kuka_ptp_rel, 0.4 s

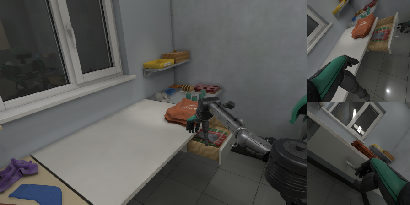R joints -20 14 -6 101 12 9 -1, 450 -200 682, 68 11 -72, 71 11 69, 12, tips 15 34 124, 21 60 125, 4 60 125, -13 61 121, -28 64 110. L joints 52 91 -37 122 93 -58 0, 451 299 985, 0 1 -100, -85 53 0, 96, tips 15 12 123, 21 -104 125, 4 -106 125, -13 -107 122, -27 -101 104. Torso joints 227. Base. Camera 26 933 1442, 70 -62 -35, -68 -72 -9

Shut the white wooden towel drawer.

R: PTP_REL {A1 6.31, A2 -0.76, A3 -1.11, A4 -4.26, A5 -0.08, A6 -1.96, A7 0.13}
R: GRIP(13.4)
